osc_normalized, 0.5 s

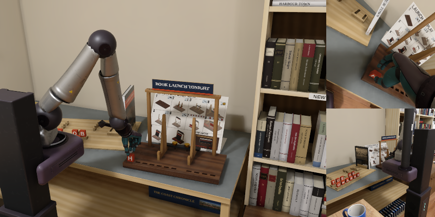R 377 -177 84, 2 -1 -100, 100 4 2, 29, tips 15 25 124, 24 69 126, 7 69 125, -10 42 58, -22 41 52. Base. Camera -788 -826 802, 86 35 -36, 38 -93 -1

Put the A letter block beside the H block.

[0.226, 0.572, 0.181, 0.006, 0.028, 0.041, 0.34, 0.000, 0.000, 0.000, 0.000, 0.000, 0.000, 0.000, 0.000, 0.000, 0.001, -0.011, 0.015, -0.002, 0.003, 0.025, 0.000, 0.000, 0.000]
